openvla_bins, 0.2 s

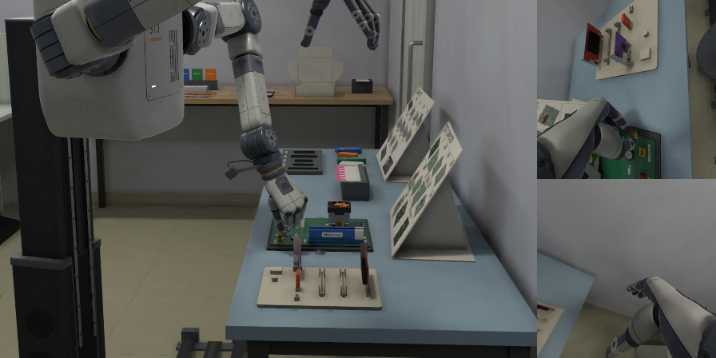R 122 -237 1437, 0 97 23, 96 6 -28, 96, tips 15 -12 123, 21 106 124, 4 106 125, -13 107 122, -28 104 102. L 39 122 2015, 3 79 61, -64 -46 62, 2, tips 15 -33 124, 16 -56 126, 6 -44 67, -10 -41 60, -22 -41 54. Base. Camera 1431, 0 -97 -23

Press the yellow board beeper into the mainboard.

128 128 128 128 128 128 255 128 128 128 128 128 128 128 128 128 128 128 128 128 128 128 127 125 132 142 116 105 0 128 128 128 128 128 128 128 128 128 128 128 128 128 128 128 128 128 128
